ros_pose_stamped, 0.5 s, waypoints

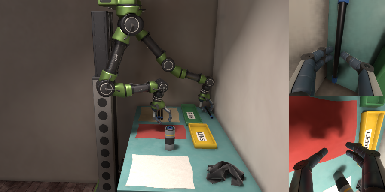R 291 -157 887, 41 0 -91, 91 0 41, 45, tips 0 -32 145, 12 30 146, -12 30 147. L 645 236 824, 33 1 -94, -94 -2 -34, 18, tips 0 18 145, 12 -17 146, -12 -17 146. Base. Camera 242 -1634 1491, -5 96 -28, 100 5 -1
right_pose: {position: {x: 0.2912, y: -0.1567, z: 0.8872}, orientation: {x: 0.691, y: 0.692, z: 0.149, w: 0.148}}
right_gripper: {position: 0.0451}
right_thumb: {thumb_x: 0.0000, thumb_y: -0.0318, thumb_z: 0.1454}
right_index: {index_x: 0.0115, index_y: 0.0304, index_z: 0.1464}
right_middle: {middle_x: -0.0115, middle_y: 0.0304, middle_z: 0.1468}
left_pose: {position: {x: 0.6453, y: 0.2360, z: 0.8235}, orientation: {x: -0.705, y: 0.688, z: -0.118, w: 0.122}}
left_gripper: {position: 0.0180}
left_thumb: {thumb_x: 0.0000, thumb_y: 0.0179, thumb_z: 0.1448}
left_index: {index_x: 0.0115, index_y: -0.0170, index_z: 0.1463}
left_middle: {middle_x: -0.0115, middle_y: -0.0174, middle_z: 0.1462}
base: {forward: 0.0000, left: 0.0000, turn_left: 0.000}

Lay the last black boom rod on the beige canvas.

right_pose: {position: {x: 0.2908, y: -0.1565, z: 0.8870}, orientation: {x: 0.691, y: 0.692, z: 0.149, w: 0.147}}
right_gripper: {position: 0.0452}
right_thumb: {thumb_x: 0.0000, thumb_y: -0.0322, thumb_z: 0.1454}
right_index: {index_x: 0.0115, index_y: 0.0305, index_z: 0.1463}
right_middle: {middle_x: -0.0115, middle_y: 0.0305, middle_z: 0.1464}
left_pose: {position: {x: 0.6333, y: 0.2353, z: 0.8215}, orientation: {x: -0.708, y: 0.692, z: -0.094, w: 0.102}}
left_gripper: {position: 0.0078}
left_thumb: {thumb_x: 0.0000, thumb_y: 0.0107, thumb_z: 0.1427}
left_index: {index_x: 0.0115, index_y: -0.0107, index_z: 0.1445}
left_middle: {middle_x: -0.0115, middle_y: -0.0112, middle_z: 0.1443}
base: {forward: -0.0001, left: -0.0001, turn_left: 0.000}
